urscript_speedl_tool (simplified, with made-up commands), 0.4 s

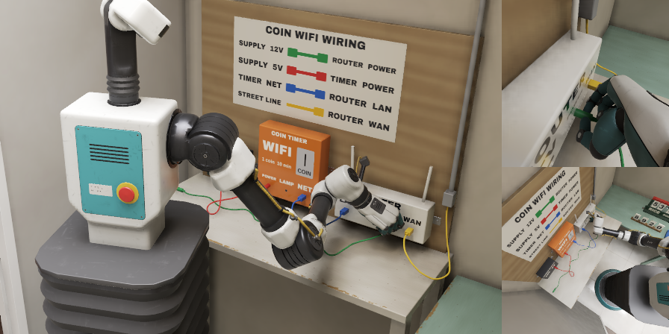R 408 904 1599, 24 87 42, 86 1 -51, 0, tips 17 36 106, 18 57 109, 6 45 63, -10 43 56, -22 42 51. Base. Camera 969, 1 41 91, 100 -2 0

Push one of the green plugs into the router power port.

speedl(in_tool([0.006, -0.003, 0.002, 0.00, 0.00, 0.00]), a=5)
rq_move(255)
set_thumb([-0.002, 0.002, -0.003])
set_index([0.000, 0.000, 0.000])
set_middle([0.000, 0.000, 0.000])
set_ring([0.000, 0.000, 0.000])
set_little([0.000, 0.000, 0.000])
set_base([0.000, 0.000, 0.000])
